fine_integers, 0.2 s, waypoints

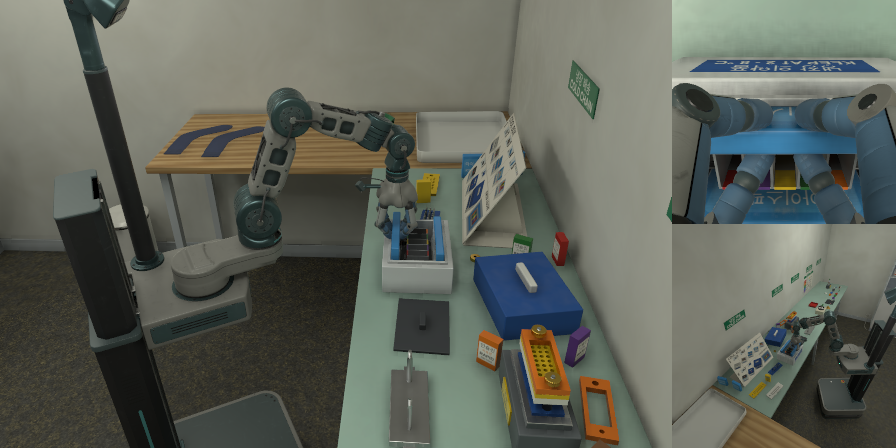R 589 -56 974, -1 1 -100, 96 27 -1, 30, tips 0 -25 156, 24 0 156, 0 25 156, -24 0 156. Base. Camera -34 -1209 1789, 31 80 -52, 92 -39 -5
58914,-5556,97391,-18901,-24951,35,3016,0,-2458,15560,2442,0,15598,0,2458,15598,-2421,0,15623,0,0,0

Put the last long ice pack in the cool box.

58832,-5569,96480,-18825,-25075,105,1543,0,-748,14750,-262,-200,13995,-200,-136,14102,475,-200,13829,4,0,1
